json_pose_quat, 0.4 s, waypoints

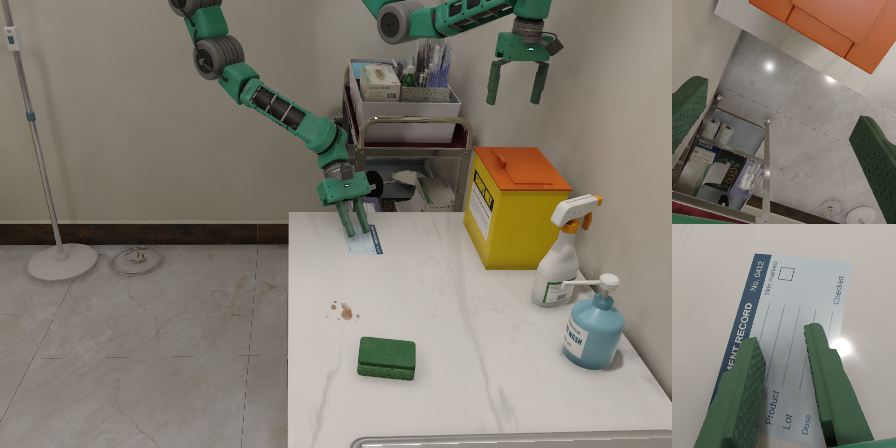R 418 121 918, 65 31 -69, 43 -90 0, 29. L 298 462 1202, 7 -4 -100, 24 -97 5, 104. Base. Camera 1606 -36 1647, -86 7 -51, 6 100 4
{"right": {"position": [0.418, 0.121, 0.918], "rotation": [0.087, -0.898, -0.202, -0.382], "gripper": 0.029}, "left": {"position": [0.298, 0.462, 1.202], "rotation": [0.023, 0.992, 0.123, 0.033], "gripper": 0.104}, "base": [0.000, 0.000, 0.000]}

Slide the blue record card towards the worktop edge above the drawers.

{"right": {"position": [0.414, 0.082, 0.906], "rotation": [0.082, -0.903, -0.200, -0.373], "gripper": 0.030}, "left": {"position": [0.297, 0.461, 1.201]}}
